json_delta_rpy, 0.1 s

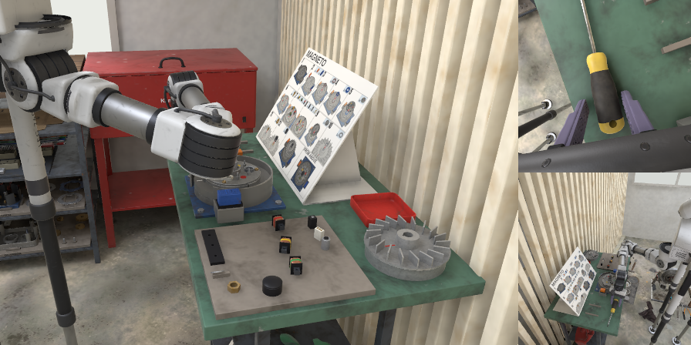R 463 278 8, -4 34 -94, 99 12 0, 46. Base. Camera 636 -888 519, 1 90 -43, 100 0 2

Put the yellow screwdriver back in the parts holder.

{"arm": {"position": {"x": 1.6, "y": -8.0, "z": 14.0}, "rotation": {"roll": -0.7, "pitch": 0.0, "yaw": 2.0}}}
